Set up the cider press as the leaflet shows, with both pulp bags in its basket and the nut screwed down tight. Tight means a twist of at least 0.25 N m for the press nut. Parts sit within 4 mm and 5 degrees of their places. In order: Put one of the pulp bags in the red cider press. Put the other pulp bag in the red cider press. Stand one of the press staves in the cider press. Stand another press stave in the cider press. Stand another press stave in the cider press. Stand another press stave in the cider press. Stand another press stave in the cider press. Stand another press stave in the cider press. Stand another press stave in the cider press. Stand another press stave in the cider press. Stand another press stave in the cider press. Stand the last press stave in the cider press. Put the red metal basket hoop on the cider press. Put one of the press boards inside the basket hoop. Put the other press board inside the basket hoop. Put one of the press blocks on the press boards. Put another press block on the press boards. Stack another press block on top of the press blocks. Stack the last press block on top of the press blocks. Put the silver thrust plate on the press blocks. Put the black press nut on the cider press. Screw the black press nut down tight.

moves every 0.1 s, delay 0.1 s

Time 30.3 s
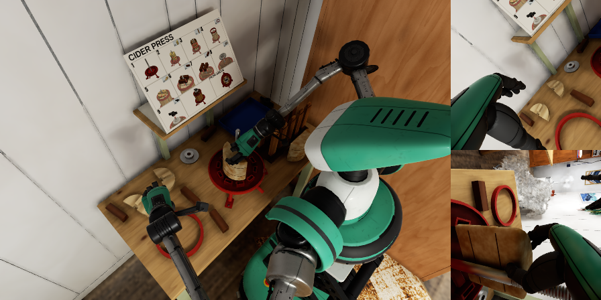C553 R503728421442575530455501411048t534529622i524593624m506590626r490543556l478542551e605643458 L449697347492598519540520410096t515512623i521394624m504394625r487393622l472396602e509663248

hold
R498496513502497503500
R497498517502494505500
R497498517502495504500
R497499517
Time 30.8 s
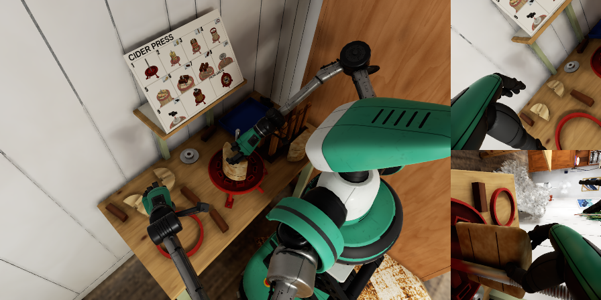C553 R503727421438574526461499408047t536530621i524594624m506590626r490543556l478542551e606644458 L450696346492598519540520410096t515512623i521394624m504394625r487393622l472396602e510663248

hold
hold
R492501519504496500500
R488502521506492499500
R488502522
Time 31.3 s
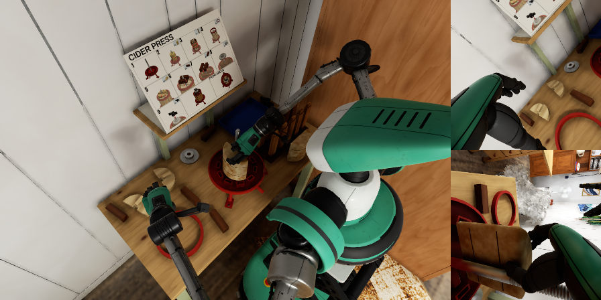C553 R502727421438574525466503406045t539532620i523595624m506590626r490543556l478542551e602639455 L450696346492598519539521410096t515512623i521394624m504394625r487393622l472396602e509662248

R489502521503498501500
hold
hold
R491503520502499503500
R490504521503497503500
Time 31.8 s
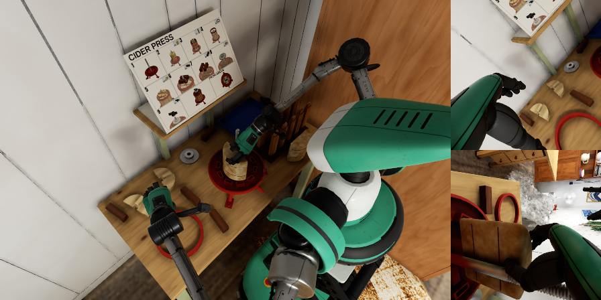C553 R502727422438575524468504405044t541533619i523595624m506590626r490543556l478542551e600637454 L450696346492598519539521410096t515512623i521394624m504394625r487393622l472396602e509663248

R488505522504494502500
R486506523504493502500
R485506524504493502500t480523492
R498501504499501500500
hold
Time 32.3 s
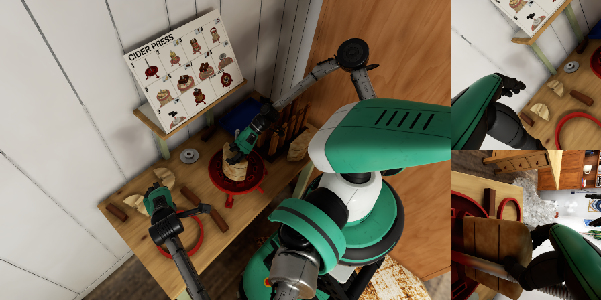C553 R502728421438575523473507404043t543534619i522595624m505588626r490543556l478542551e598636452 L451696346492598519539521410096t515512623i521394624m504394625r487393622l472396602e510663248

R498500506
hold
hold
hold
R497495510
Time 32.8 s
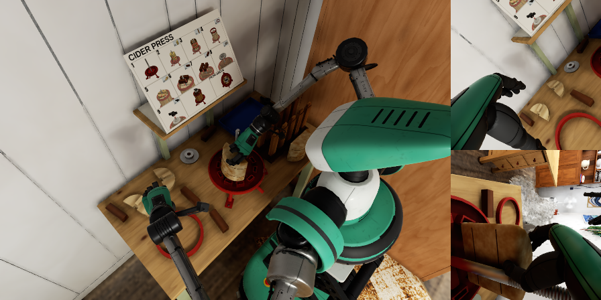C553 R502728420438576521472504404044t540530620i522592625m505586626r490543556l478542551e599637453 L450696347492598519539520410096t515512623i521394624m504394625r487393622l472396602e509663248

R497493509
R498493509
hold
R498495509
hold
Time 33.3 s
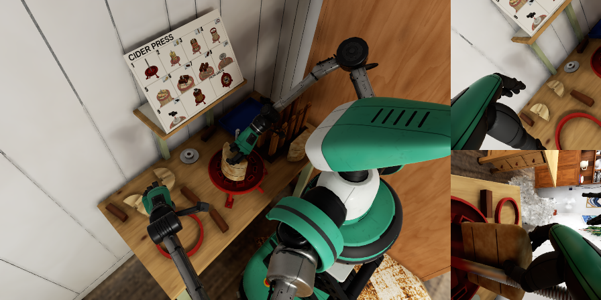C553 R502727421438576521472503404044t541530620i522592625m505586626r490543556l478542551e599636453 L450696347492598519539520410096t515512623i521394624m504394625r487393622l472396602e509663248

R498496508503499501500
R499496506508495501500
R499496504512492501500
R499496504510494500500
R498495506506497500500
